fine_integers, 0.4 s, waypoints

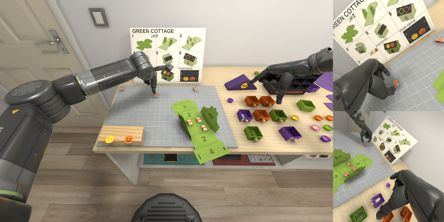R 473 -366 181, -7 13 -99, 87 49 0, 72, tips 15 -12 123, 15 106 124, 6 44 75, -10 40 66, -21 39 60. L 636 61 62, 0 -7 -100, -100 1 0, 20, tips 15 -22 124, 15 -71 125, 7 -43 74, -10 -41 66, -21 -39 59. Base. Head 0 45. Camera 109 -2 493, 65 0 -76, 0 -100 0
47303,-36559,18135,-15152,-26062,-1121,7216,1491,-1247,12269,1513,10553,12374,627,4384,7469,-1010,4017,6608,-2146,3940,5955,63587,6068,6150,21789,-21955,729,1985,1481,-2232,12439,1539,-7108,12532,672,-4327,7403,-960,-4058,6580,-2110,-3895,5943,0,0,0,-7,7871

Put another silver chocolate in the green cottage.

47312,-36568,18127,-15150,-26064,-1121,7197,1493,-1258,12351,1507,10565,12377,627,4385,7479,-1045,4019,6606,-2098,3970,5932,63617,6064,2262,22410,-21339,715,2745,1487,-1705,12438,1540,-7620,12529,669,-4332,7418,-962,-4062,6579,-2090,-3897,5918,2,8,2,10,7865
